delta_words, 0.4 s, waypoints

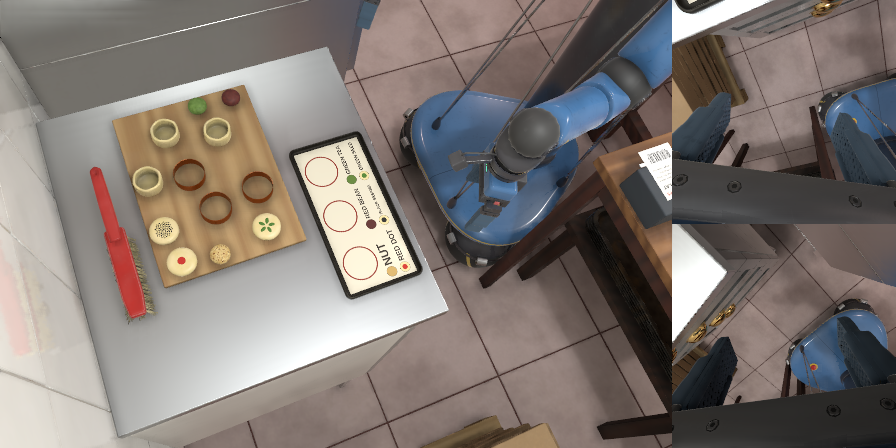R 172 1004 899, -10 99 -6, 22 9 97, 94. L 360 1004 462, -10 99 -8, 14 9 99, 94. Base. Camera 1986, 9 92 37, 99 -10 0

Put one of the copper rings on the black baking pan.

R right 0 L right 0 B507494516
